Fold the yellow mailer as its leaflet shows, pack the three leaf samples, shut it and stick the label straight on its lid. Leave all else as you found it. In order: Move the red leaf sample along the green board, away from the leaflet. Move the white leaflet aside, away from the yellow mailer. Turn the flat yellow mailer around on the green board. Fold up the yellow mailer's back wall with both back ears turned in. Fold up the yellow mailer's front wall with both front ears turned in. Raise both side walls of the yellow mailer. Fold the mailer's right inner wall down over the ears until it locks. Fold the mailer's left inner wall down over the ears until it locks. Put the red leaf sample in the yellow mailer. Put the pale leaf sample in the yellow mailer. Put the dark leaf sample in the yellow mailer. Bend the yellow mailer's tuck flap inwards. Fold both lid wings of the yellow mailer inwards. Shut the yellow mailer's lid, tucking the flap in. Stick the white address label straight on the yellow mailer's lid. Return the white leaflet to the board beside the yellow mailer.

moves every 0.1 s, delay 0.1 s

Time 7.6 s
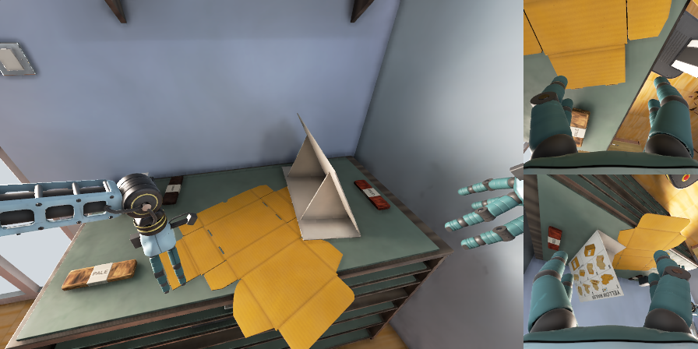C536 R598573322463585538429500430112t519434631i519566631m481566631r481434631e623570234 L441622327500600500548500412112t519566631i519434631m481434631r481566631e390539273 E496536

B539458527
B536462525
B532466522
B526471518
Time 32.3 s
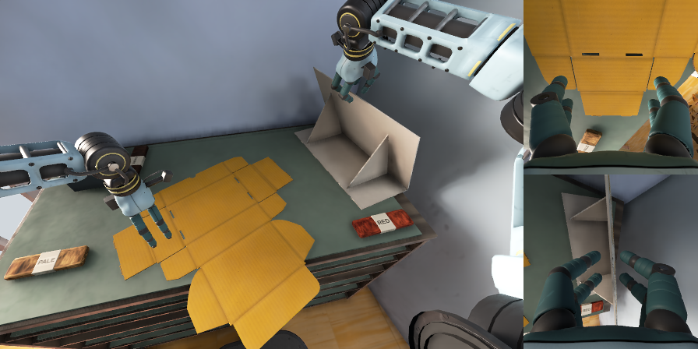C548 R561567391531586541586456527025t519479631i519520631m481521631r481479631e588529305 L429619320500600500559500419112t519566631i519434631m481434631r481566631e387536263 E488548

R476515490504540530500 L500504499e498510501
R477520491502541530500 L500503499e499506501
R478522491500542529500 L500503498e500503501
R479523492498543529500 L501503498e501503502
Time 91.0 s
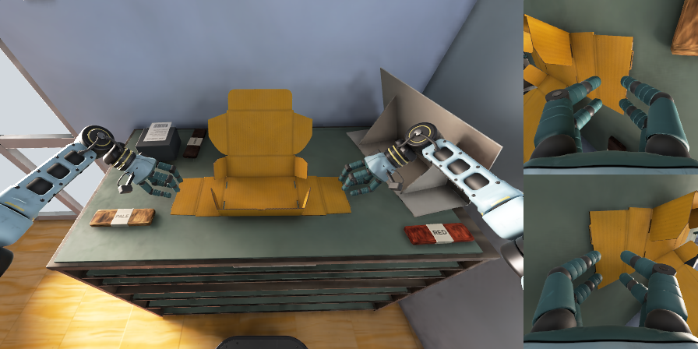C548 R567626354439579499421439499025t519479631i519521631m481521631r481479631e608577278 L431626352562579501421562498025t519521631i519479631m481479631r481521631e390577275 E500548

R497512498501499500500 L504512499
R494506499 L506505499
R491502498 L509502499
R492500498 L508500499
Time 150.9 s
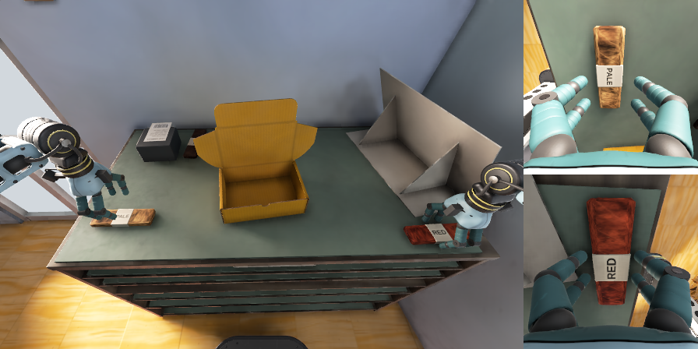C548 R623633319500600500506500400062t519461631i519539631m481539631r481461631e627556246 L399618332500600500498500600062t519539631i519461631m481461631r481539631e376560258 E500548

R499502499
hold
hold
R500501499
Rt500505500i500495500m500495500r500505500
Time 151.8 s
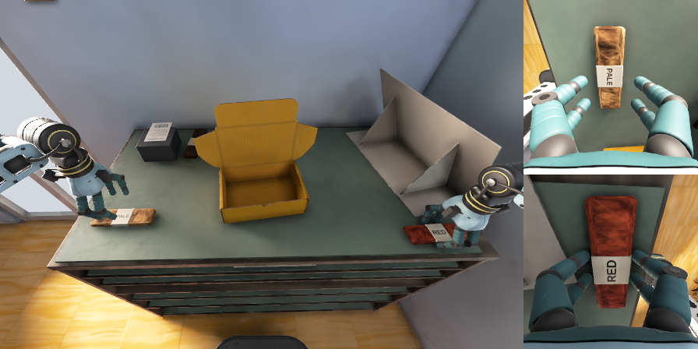C548 R623634320500600500506500400054t519465631i519535631m481536631r481464631e627556246 L399618332500600500498500600062t519539631i519461631m481461631r481539631e376560258 E500548

Rt500503500i500496500m500496500r500505500
Rt500503500i500496500m500496500
hold
Rt500503500m500496500r500504500
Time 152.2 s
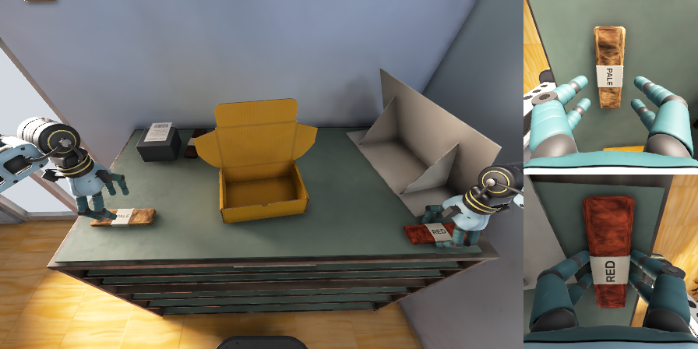C548 R623634320500600500506500400050t519466631i519532631m481533631r481466631e627556246 L399618332500600500498500600062t519539631i519461631m481461631r481539631e376560258 E500548

hold
Rt500503500i500497500m500496500r500505500
hold
R500500499
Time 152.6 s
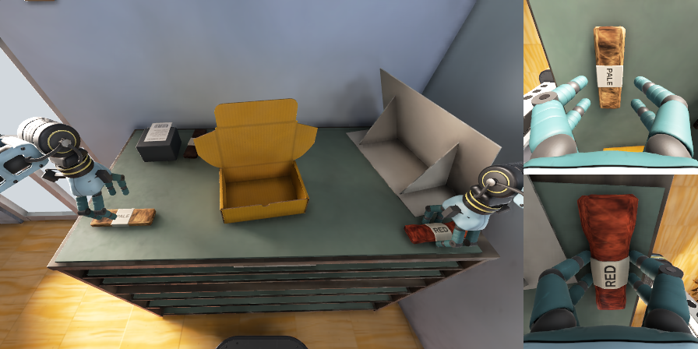C548 R623634320500600500506500400045t519468631i519530631m481531631r481468631e627556246 L399618332500600500498500600062t519539631i519461631m481461631r481539631e376560258 E500548

R498491499i500500499m500498500r500503500
R494481500i500501500m500499500r500502500
R483474503
R470474506500499500500t500499500m500501500
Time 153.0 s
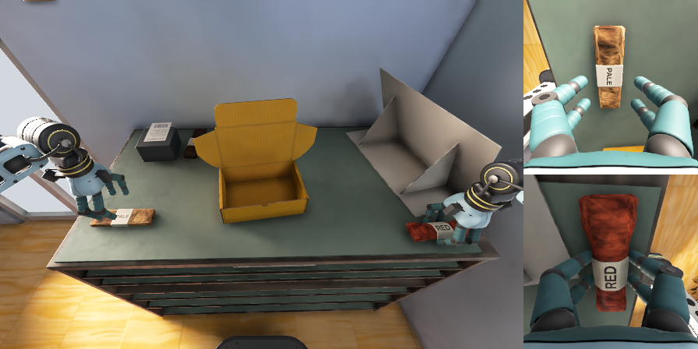C548 R621630320500600500506500400043t519470631i519529631m481529631r481470631e627556246 L399618332500600500498500600062t519539631i519461631m481461631r481539631e376560258 E500548

R457476510
R448480513500499500500r500499500
R442482515500499500500e495504528
R439484515500499500500i500501500
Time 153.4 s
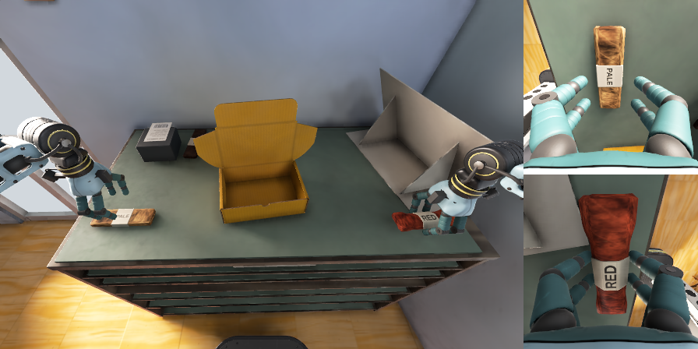C548 R607623323500600500507500400045t519469631i519530631m481530631r481470631e626556249 L399618332500600500498500600062t519539631i519461631m481461631r481539631e376560258 E500548

R438485516500498500500
R438485516
R437486516
R437486516500499501500
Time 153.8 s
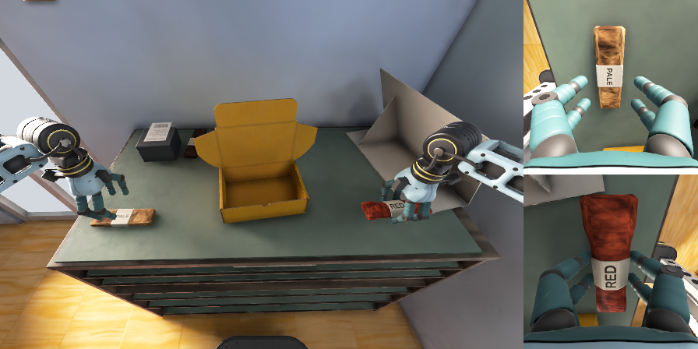C548 R586618329501600500509500400046t519469631i519531631m481531631r481469631e623558260 L399618331500600500498500600062t519539631i519461631m481461631r481539631e376560258 E500548

R437487517500499501500
R437487517500498501500
R437488517e468501544
R438489517
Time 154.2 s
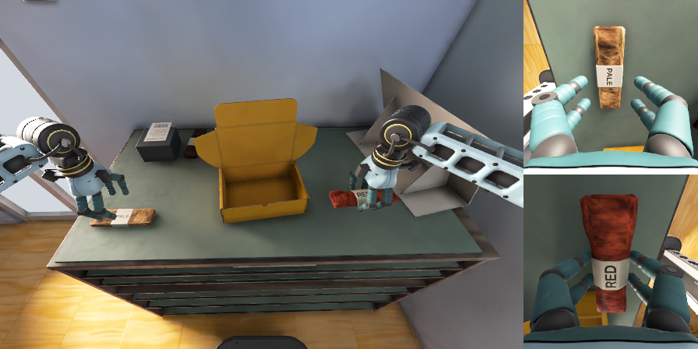C548 R565613335500600500510499401046t519469631i519531631m481531631r481469631e615560275 L399618331500600500498500600062t519539631i519461631m481461631r481539631e376560258 E500548

R438489517501499500500
R437490516
R437490516501498500500
R437491516
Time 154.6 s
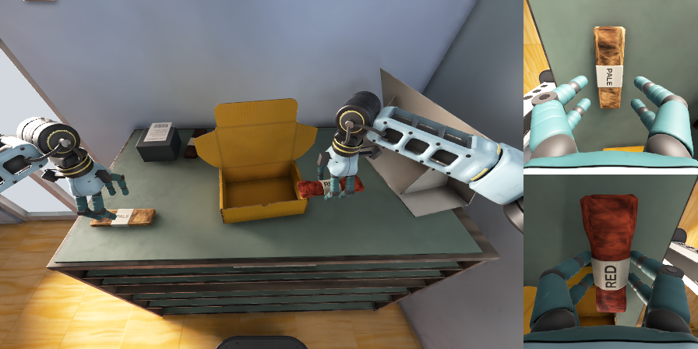C548 R543610341501600500511499401046t519469631i519531631m481531631r481469631e603560289 L399618331500600500498500600062t519539631i519461631m481461631r481539631e376560258 E500548

R437491515
R437492515501499501500
R437493514501499501500
R439494513501498501500
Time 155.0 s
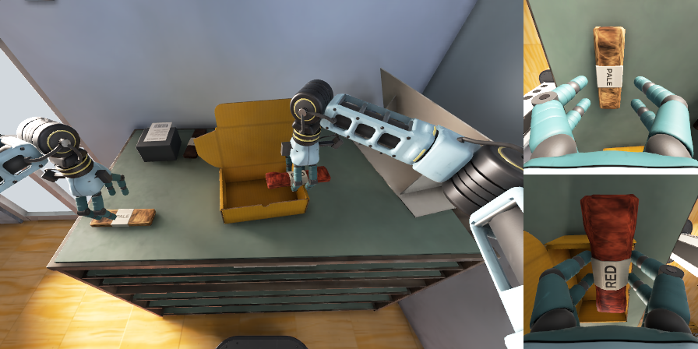C548 R522607346501600499513499401046t519469631i519531631m481531631r481469631e585559300 L399618331500600500498500600062t519539631i519461631m481461631r481539631e376560258 E500548

R445495512
R453498510
R467507507
R479516504
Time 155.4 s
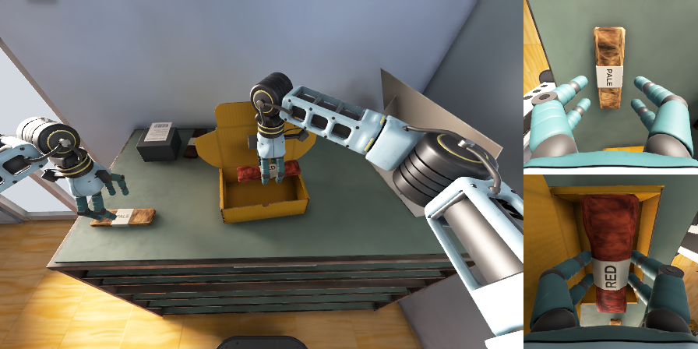C548 R503606350501600499515499401046t519469631i519531631m481531631r481469631e566557304 L399618331500600500498500600062t519539631i519461631m481461631r481539631e377560258 E500548

R490525502
R497531500
R500536500
R501540499
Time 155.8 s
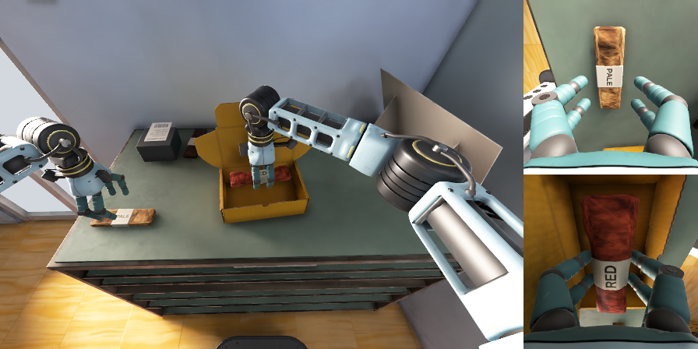C548 R499615352501600500515500401046t519469631i519531631m481531631r481469631e560560305 L399618331500600500498500600062t519539631i519461631m481461631r481539631e377560258 E500548

R501540499
R501537499
R501531498
R501525498
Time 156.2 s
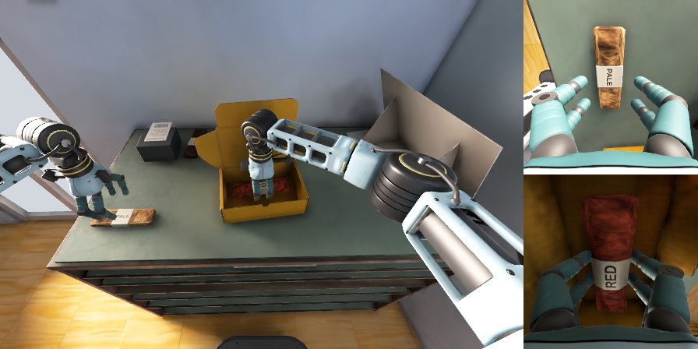C548 R499628352500600500515500401046t519469631i519531631m481531631r481469631e559566304 L399618331500600500498500600062t519539631i519461631m481461631r481539631e377560258 E500548

R501516498
R501508499
R501502499
hold
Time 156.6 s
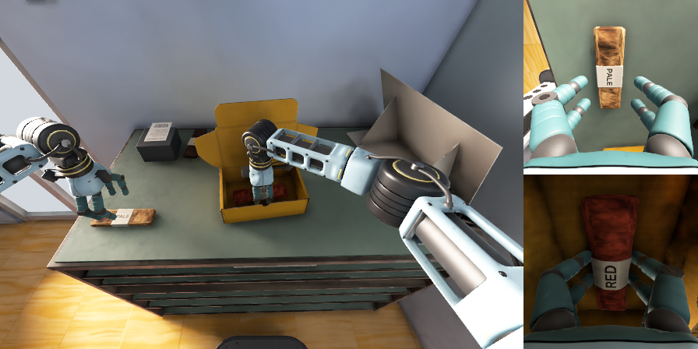C548 R499633352500600500515500401046t519469631i519531631m481531631r481469631e558569303 L399618331500600500498500600062t519539631i519461631m481461631r481539631e377560258 E500548

L501499499
hold
R501500499
hold
